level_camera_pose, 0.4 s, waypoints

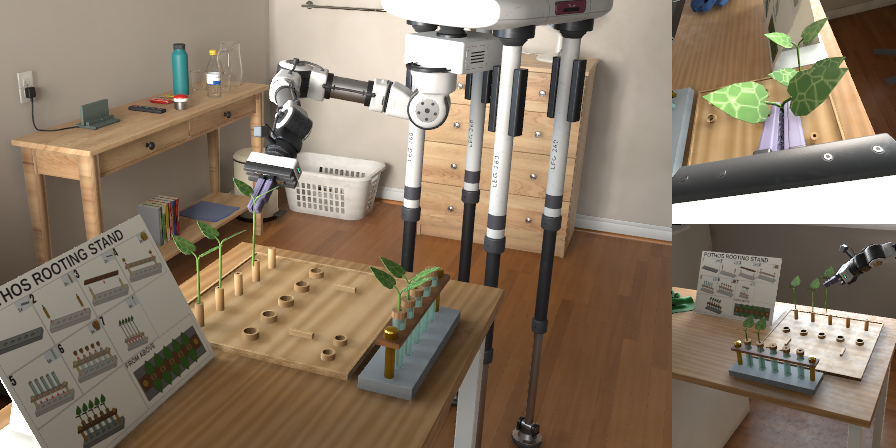R -157 556 1575, -32 60 -73, -92 -3 38, 3. Base. Camera 775, 1 35 94, 100 -2 0
R461639644468560427408497538003 B500500500

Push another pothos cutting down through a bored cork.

R492630624468560427408498538000
